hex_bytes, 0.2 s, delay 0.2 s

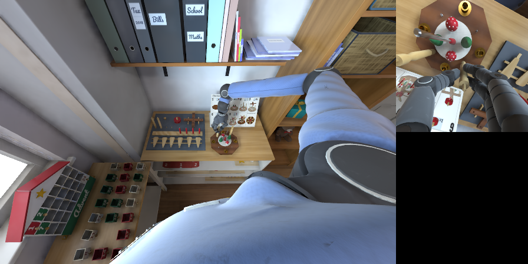R 169 857 662, 1 100 -1, -94 1 -33, 4, tips 0 -15 177, 15 11 178, -15 13 178. Base. Head -23 53. Camera 979, 0 80 60, 100 0 0

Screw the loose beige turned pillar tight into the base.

81380B8037F2811CB0FFF800800800800800800800800800800800800800800
